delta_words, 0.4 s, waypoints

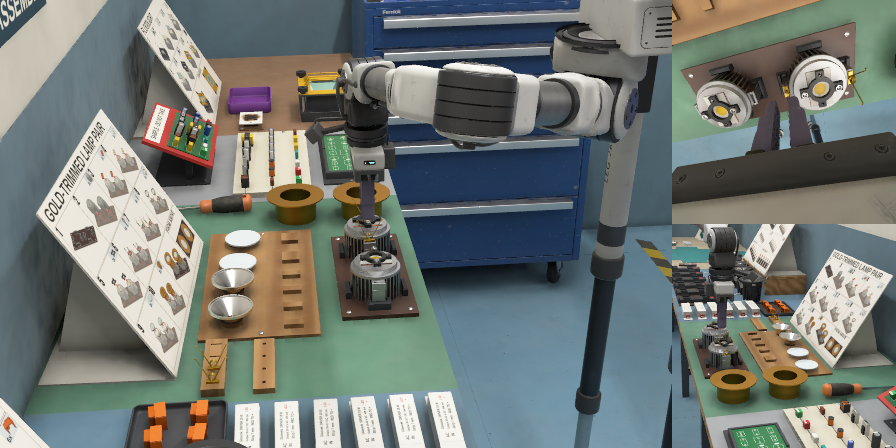R 37 628 1361, 0 100 1, -6 -1 100, 12. Base. Camera 741, -1 43 90, 100 2 0

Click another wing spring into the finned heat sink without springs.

R left 46 up 33 near 62 tipaway 0 B499500500
